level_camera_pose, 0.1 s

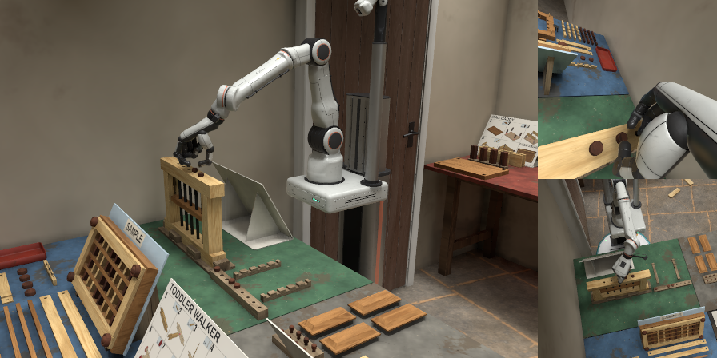R -277 491 1790, 0 100 1, -98 0 21, 13, tips 24 42 154, 25 91 156, 9 62 105, -14 58 89, -30 56 82. Base. Camera 1595, 0 29 96, 100 0 0
R431623698500600501402500521013t500500500i500500500m500500500r500500500l500500500 B500500500

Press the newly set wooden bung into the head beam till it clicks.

R431623698500600501402500521006t500505500i501495500r500499504l501499503
